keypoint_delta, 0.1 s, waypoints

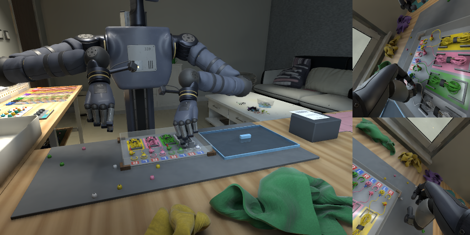R -193 219 573, 0 100 0, 30 0 -96, 11, tips 17 29 106, 17 66 108, 6 43 74, -10 40 66, -21 39 60. L 26 295 650, 16 99 -5, 32 0 95, 1, tips 15 -35 125, 16 -59 126, 7 -44 68, -10 -41 60, -22 -40 55. Base. Camera 324, -1 30 95, 100 2 0

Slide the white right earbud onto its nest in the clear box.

R500500500499500504501500495t500500500i499501501m500500500r500500500l500500500 L500498499498499497501499505t501493498i501507498m500500500r500501501l500500501 B500500501
